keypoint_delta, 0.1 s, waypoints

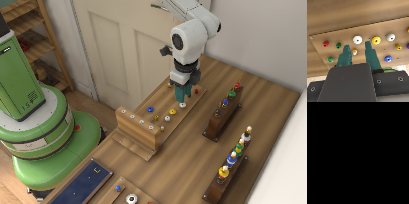R 78 630 592, 0 100 0, -60 0 -80, 30. Base. Camera 688, -2 75 67, 100 3 0

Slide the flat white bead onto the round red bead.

R501504500499500500498500500 B500500500
